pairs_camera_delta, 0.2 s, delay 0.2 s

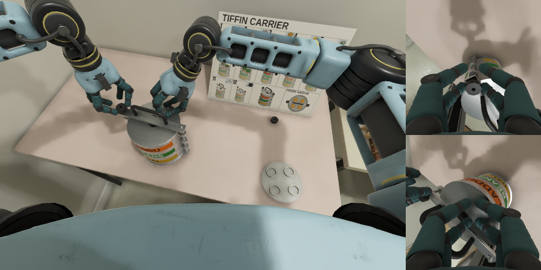R -111 -77 488, -51 50 70, 83 5 56, 4, tips 19 -10 131, 19 10 131, -19 10 131, -19 -10 132. L -239 -90 473, 0 46 89, 74 -60 31, 15, tips 19 16 131, 19 -16 131, -19 -19 132, -19 20 132. Base. Head 0 63. Camera 575, 0 -45 -89

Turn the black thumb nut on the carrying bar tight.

R: position x=+0 y=+2 z=+4 rotation rx=-0.1 ry=+0.1 rz=+0.0 grip=+8 thumb thumb_x=+0 thumb_y=+0 thumb_z=+0 index index_x=+0 index_y=+8 index_z=+3 middle middle_x=+0 middle_y=+10 middle_z=+3 ring ring_x=+0 ring_y=+0 ring_z=-1 | L: position x=+6 y=-2 z=+2 rotation rx=-0.1 ry=+9.9 rz=+18.4 grip=+17 thumb thumb_x=+0 thumb_y=+9 thumb_z=+0 index index_x=+0 index_y=-9 index_z=+0 middle middle_x=+0 middle_y=-2 middle_z=-3 ring ring_x=+0 ring_y=+0 ring_z=-3 | base forward=+0 left=+0 turn_left=+0.0 | head pan=-0.1 tilt=-0.1
